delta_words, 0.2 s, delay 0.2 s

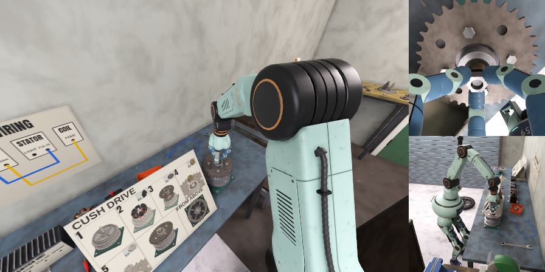R 64 526 492, -1 100 1, 72 1 -70, 14, tips 0 -15 146, 13 7 146, -13 7 146. Base. Camera 1534, 0 62 78, 100 0 0

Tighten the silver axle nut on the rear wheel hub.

R cw 23 open 10t500494501i504502500m495503500 B500500500
